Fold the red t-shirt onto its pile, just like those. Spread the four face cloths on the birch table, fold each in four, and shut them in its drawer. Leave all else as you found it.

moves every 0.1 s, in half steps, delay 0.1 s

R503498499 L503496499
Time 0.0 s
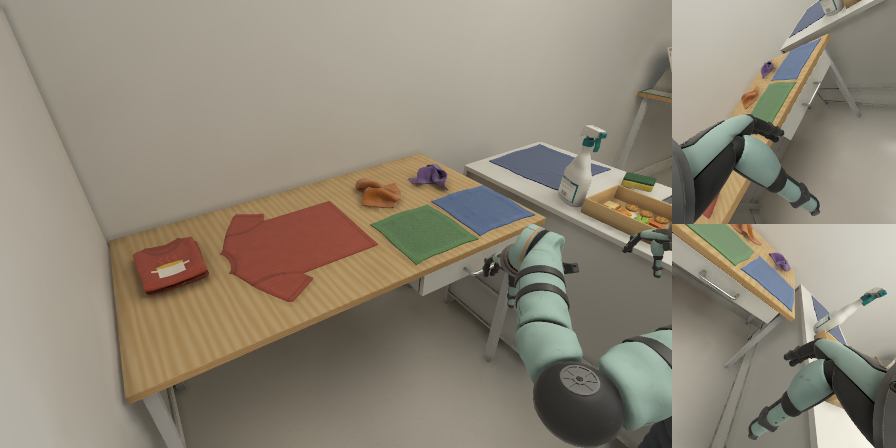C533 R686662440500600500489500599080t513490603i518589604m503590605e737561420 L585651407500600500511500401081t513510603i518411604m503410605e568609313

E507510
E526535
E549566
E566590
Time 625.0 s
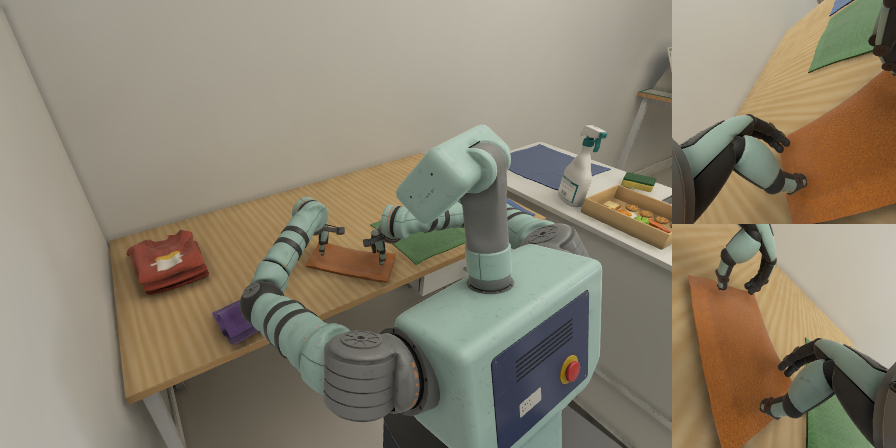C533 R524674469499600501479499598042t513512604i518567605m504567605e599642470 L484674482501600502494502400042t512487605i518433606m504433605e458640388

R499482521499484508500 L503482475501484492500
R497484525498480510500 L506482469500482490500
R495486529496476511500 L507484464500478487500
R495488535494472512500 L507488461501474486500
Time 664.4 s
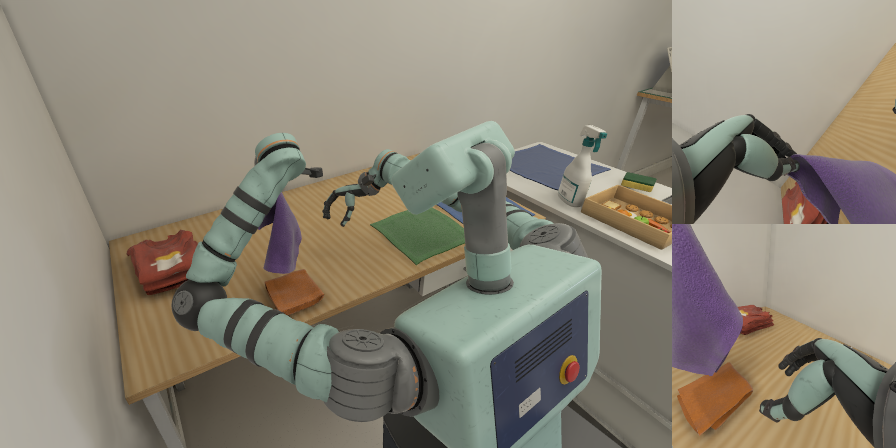C533 R494640467461582458426500568046t513510604i518568605m503569605e596638471 L458599443477590536533542416000t513469605i517457606m504460606e438619367

hold
L500496497496498504500
L500496497493496507500
L499498496491494508500
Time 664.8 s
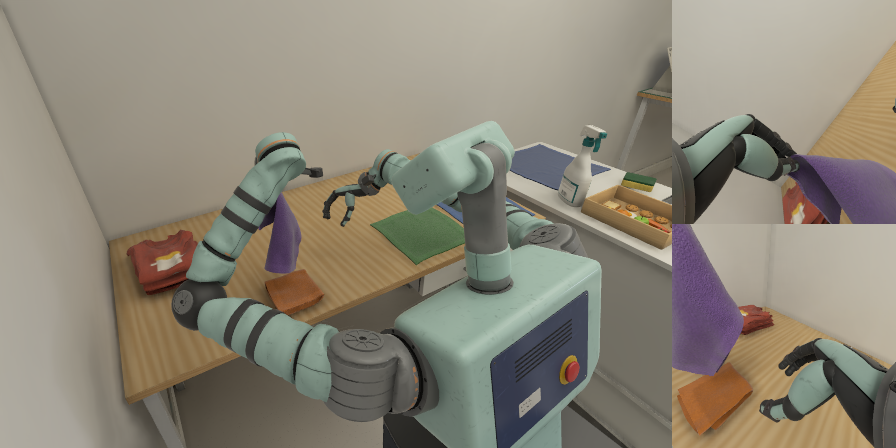C533 R494640467461582458426500568046t513510604i518568605m503569605e596638471 L458599443475590535533542415000t513469605i517457606m504460606e438618367

L497498497490494510500
L497498497489494511500
L496496496487492513500
L496496496487492513500e508484511
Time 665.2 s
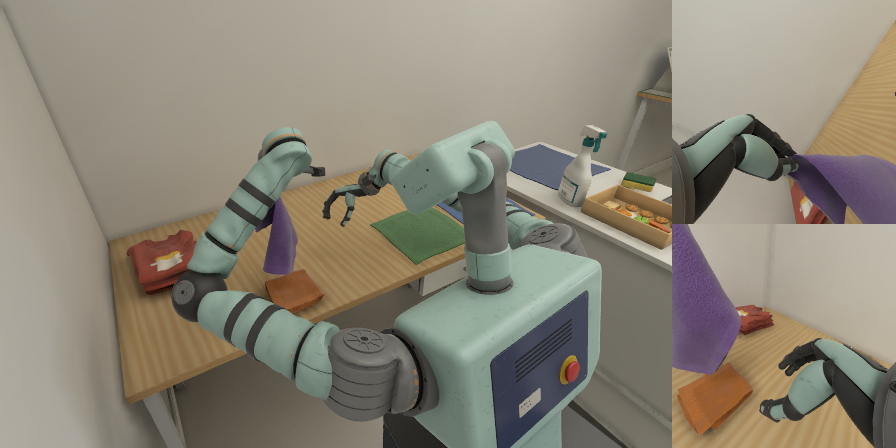C533 R494640467461582458426500568046t513510604i518568605m503569605e596638471 L457600443467591526534537414000t513469605i517457606m504460606e439614368

L496496496486492514500m501513492
L496498496484492515500
L496498496484494515500
L494498494484494515500
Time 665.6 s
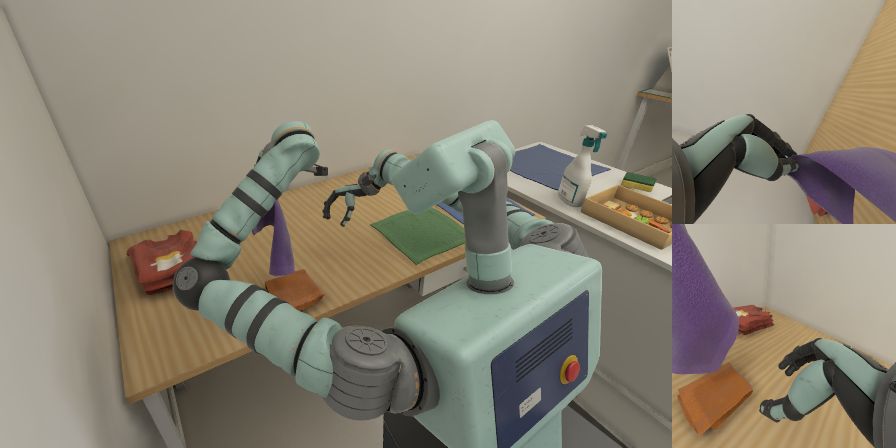C533 R494640467461582458426500568046t513510604i518568605m503569605e596638471 L455600442456589514536531412000t513469605i517457606m504460606e441608370

L494498494484492515500
L496498496482492515500e508470503
L496498496482494515500e508462497
L494498494483494517500e510464499
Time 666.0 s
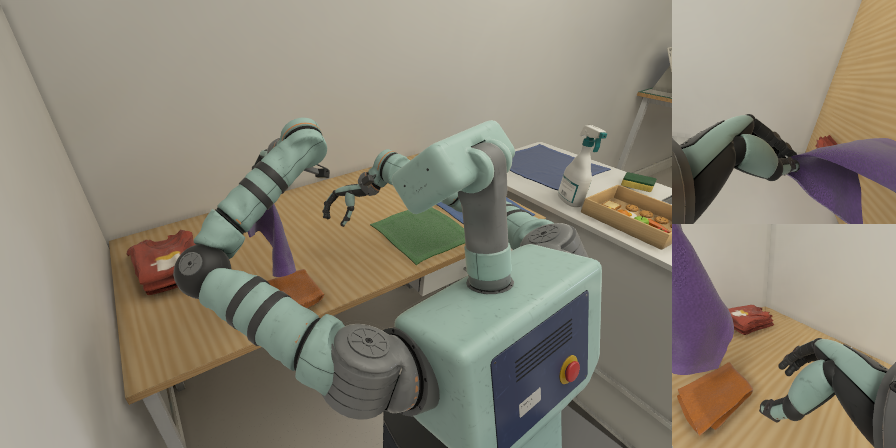C533 R494640467461582458426500568046t513510604i518568605m503569605e596638471 L453600441445584499538524410000t513469605i517457605m504460606e442602370

L494498494483494517500e511466500
L493500496483496517500e513472504
L493498496484496515500e511474503
Re496502499 L494500494483496514500e513476504
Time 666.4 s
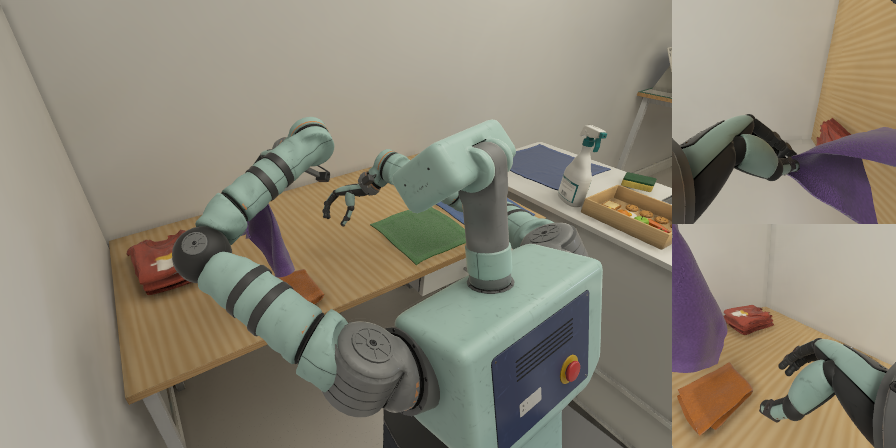C533 R494640467461582458426500567046t513510604i518568605m503569605e596638470 L450600440435575486539517409000t513469605i517457605m504460606e445593369

L496500496483496514500e514474503
L496500496484498515500
L494498494484498515500e510490507
L494500494484498513500e511486506
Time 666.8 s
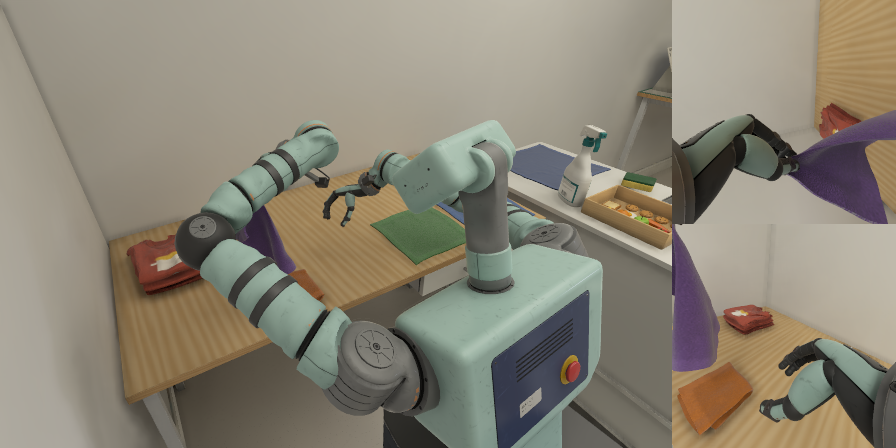C533 R494641467461582458426500568046t513510604i518568605m503569605e596638471 L448600439427563474540509409000t513469605i517457605m504460606e448586369

L496498496486498511500e511484503
L497498494489498511500
L497500494489498511500e507496507
L497498497490500510500e508492506
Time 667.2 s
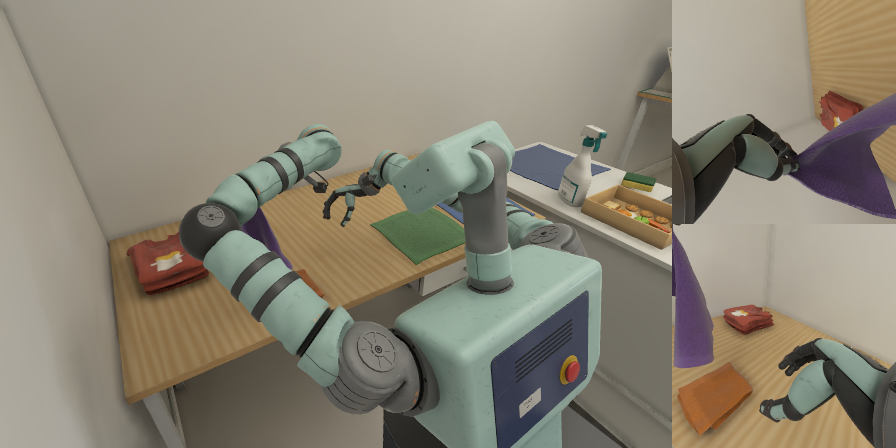C533 R494641467461582458426500568046t513510604i518568605m503569605e595638471 L447601438422554467541503409000t513469605i517457605m504460606e450583370

L497498497491500508500
hold
hold
hold
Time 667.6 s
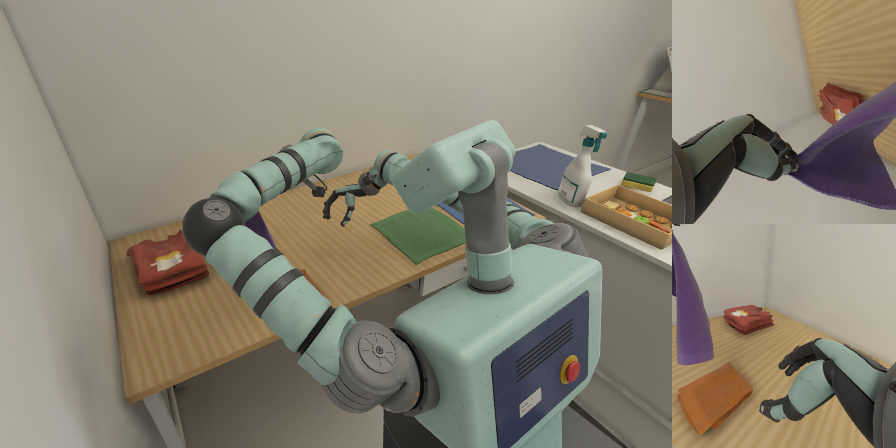C533 R494640467461582458426500568046t513510604i518568605m503569605e596638471 L446601438419547464541500409000t513469605i517457605m504460606e451581370

hold
L501498496
hold
L501498496
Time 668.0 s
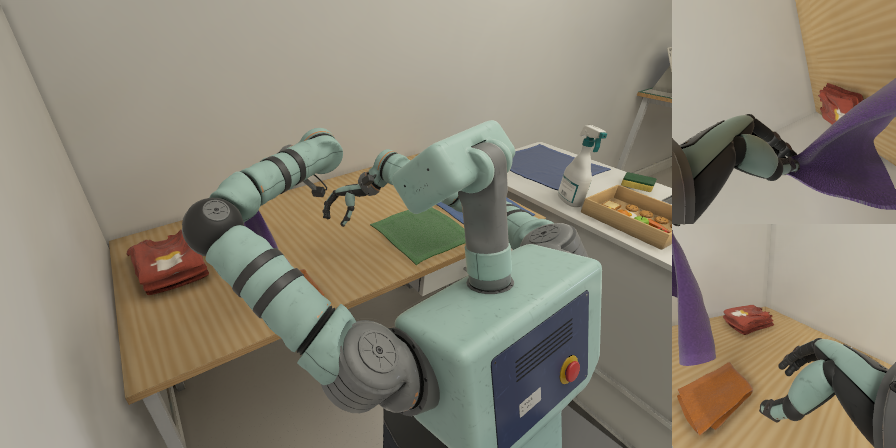C533 R494640467461582458426500568046t513510604i518568605m503569605e596638471 L446601438419547464541500409000t513469605i517457605m504460606e451581370

hold
hold
hold
hold
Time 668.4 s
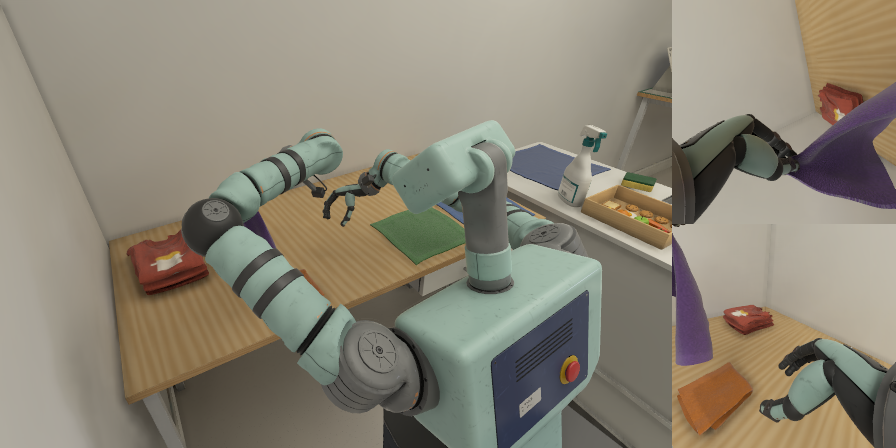C533 R494640467461582458426500568046t513510604i518568605m503569605e596638471 L446601438419547464541500409000t513469605i517457605m504460606e451581370

hold
hold
hold
hold
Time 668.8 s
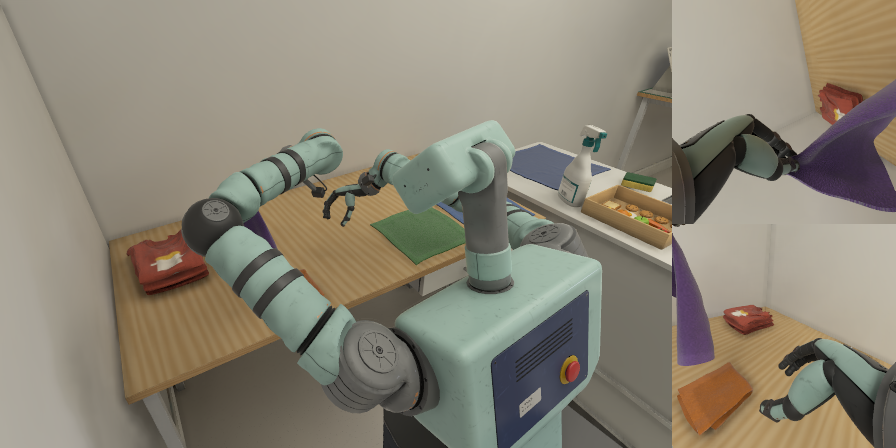C533 R494640467461582458426500568046t513510604i518568605m503569605e596638471 L446601438419547464541500409000t513469605i517457605m504460606e451581370

hold
hold
hold
hold
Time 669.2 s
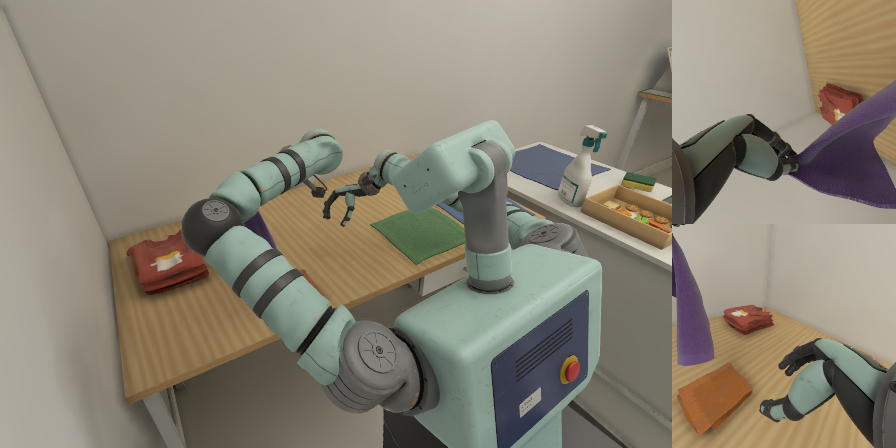C533 R494640467461582458426500568046t513510604i518568605m503569605e596638471 L446601438419547464541500409000t513469605i517457605m504460606e451581370

hold
hold
hold
hold
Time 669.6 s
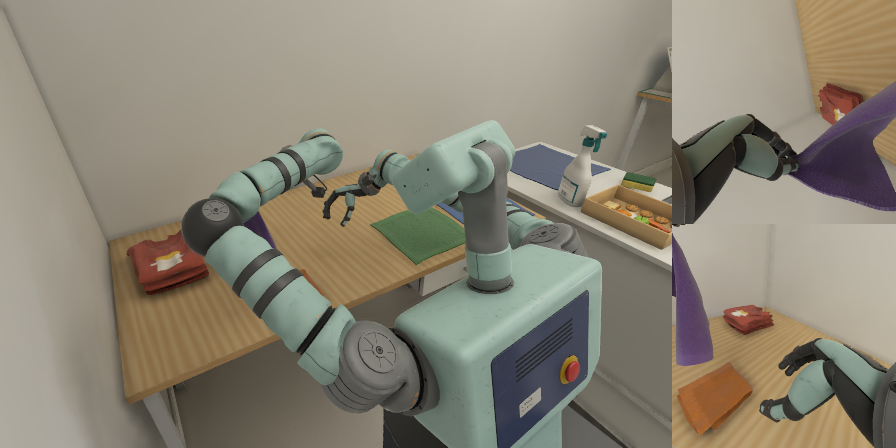C533 R494640467461582458426500568046t513510604i518568605m503569605e596638471 L446601438419547464541500409000t513469605i517457605m504460606e451581370

hold
hold
hold
R501498487497508503500i500501500m500501500
R502498476494518506500t500497500i500503500m500503500
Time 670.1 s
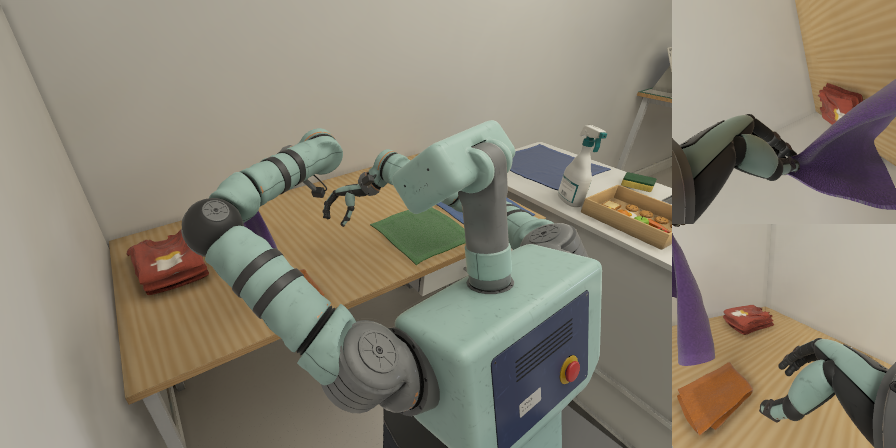C533 R494640467461582458426500568046t513510604i518568605m503569605e596638471 L446601438419547464541500409000t513469605i517457605m504460606e451581370

R503498472493522507500
R502498470491524508500e499518496
R499500467493526510500
R497502466494528508500
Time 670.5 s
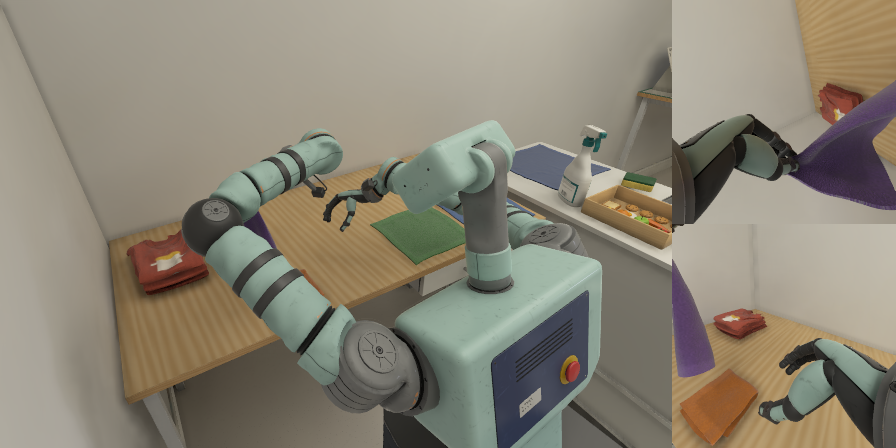C533 R494641461450578461438500578051t512507604i518571605m503571605e597640470 L446601438419547464541500409000t513469605i517457605m504460606e451581370

R496502465493528510500
R493502465494528511500
R490504465494528511500
R489504466494528511500
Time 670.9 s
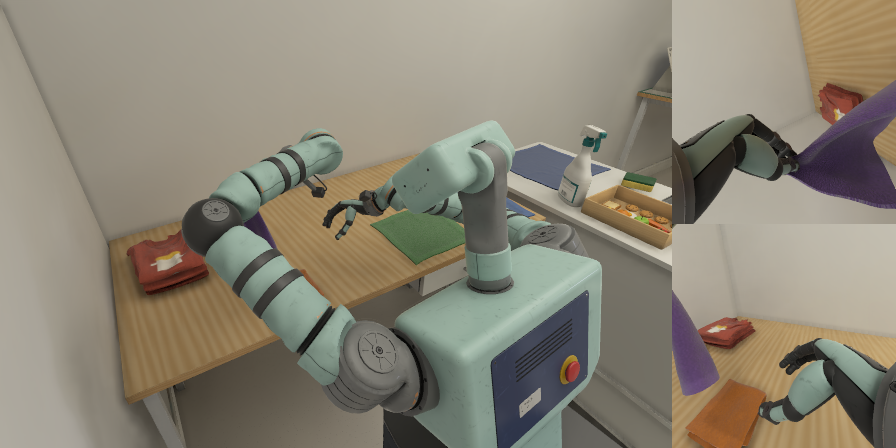C533 R492642454437571470456500590052t512507604i518571605m503571605e594643469 L446601438419547464541500409000t513469605i517457605m504460606e451581370

R485504467496526510500
R482504467497524511500
R478504469497524511500
R476506470499522510500e448536467
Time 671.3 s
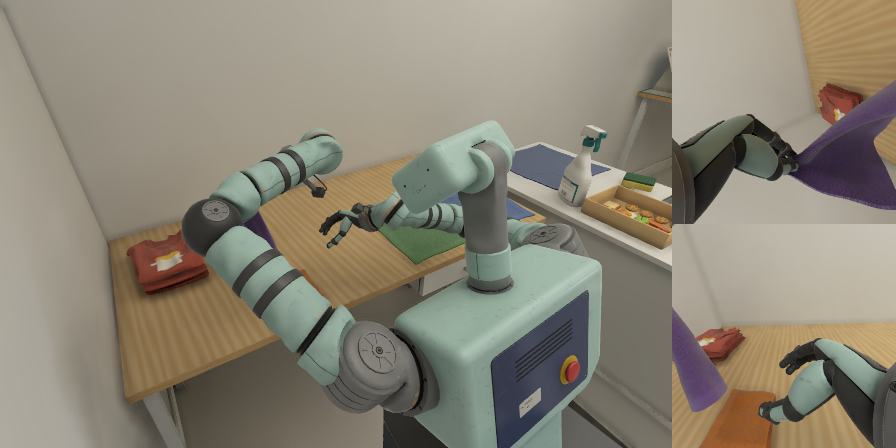C533 R489643448426565481476500597052t512507604i518571605m503571605e585647466 L446601438419547464541500409000t513469605i517457605m504460606e451582370

R476506470499518507500e449548457
R476506473499516507500e452550452
R473506476500512506500e455546452
R472508477500510506500e462538453
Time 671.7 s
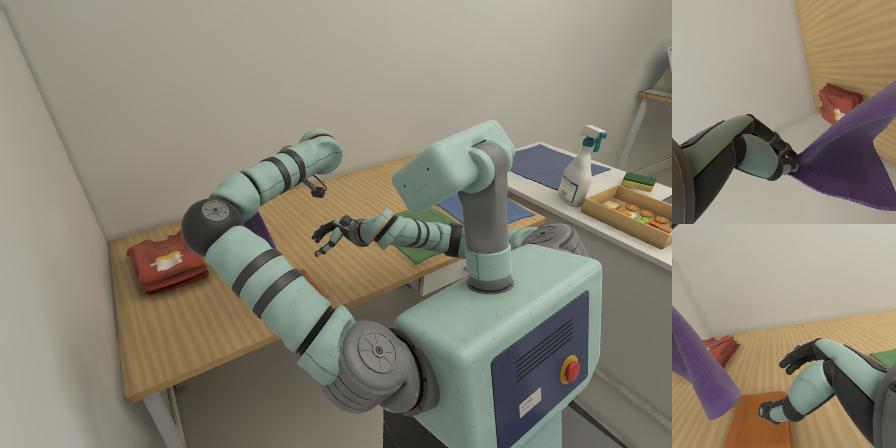C533 R483645442420559492490500600052t512507604i518571605m503571605e573656457 L446601438420547464541500409000t513469605i517457605m504460606e451581370

R470508479e466530457 L503496497
R472506480501504501500e472524460
R472506483e475516466
R470506487
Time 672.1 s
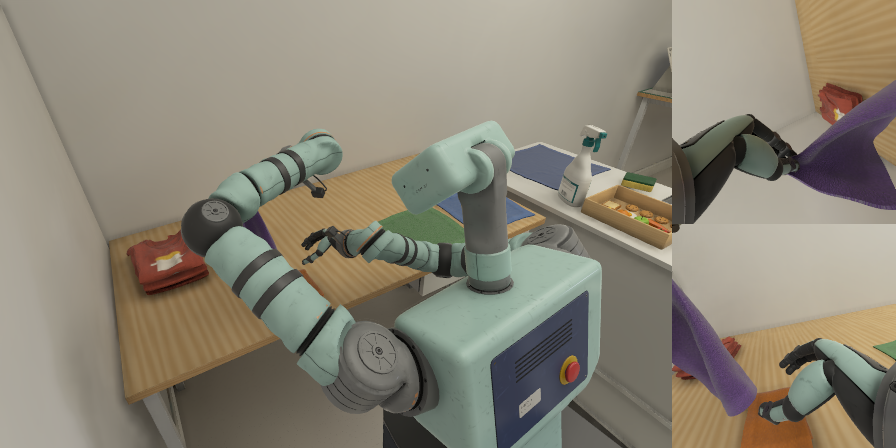C533 R476647438418558496495500600052t512507604i518571605m503571605e565664447 L446601437420547464541500409000t513469605i517457605m504460606e451581370

R466508491
R465508496
R467508498
R469506500
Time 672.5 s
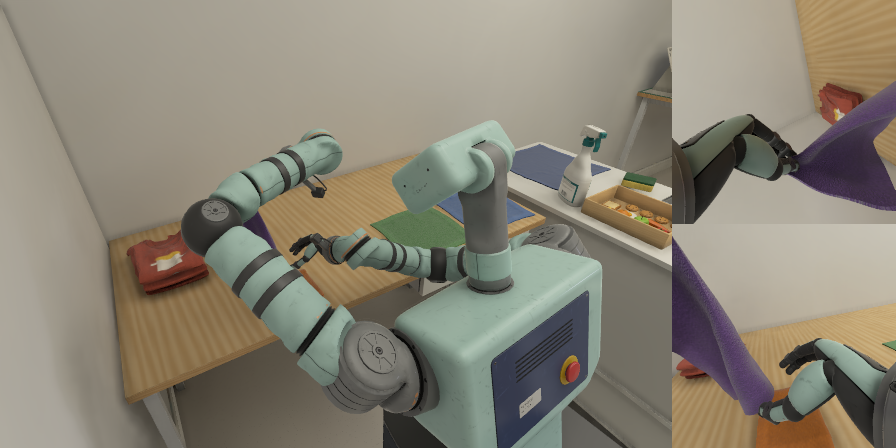C533 R467649436418558497496500600052t512507604i518571605m503571605e560663443 L446601437420547464541500409000t513469605i517457605m504460606e451581370

R472504500
R477504500
R487502499499500501500
hold
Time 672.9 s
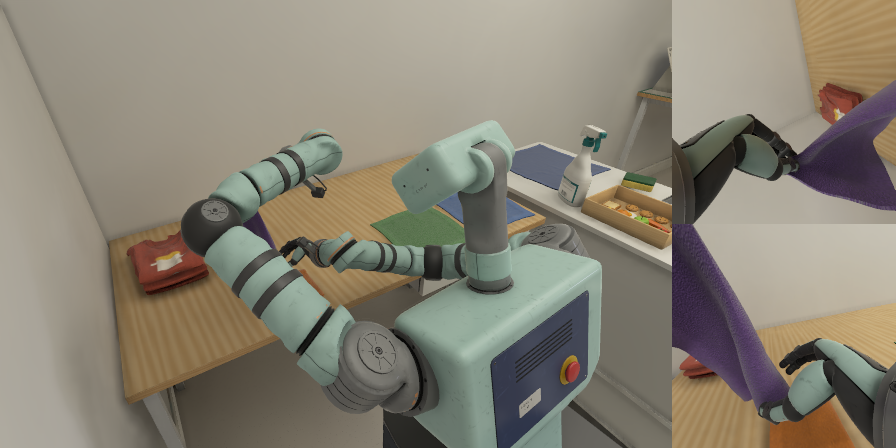C533 R461651436418558497496500600052t512507604i518571605m503571605e557661442 L446601437420547464541500409000t513469605i517457605m504460606e451581370

hold
hold
hold
hold
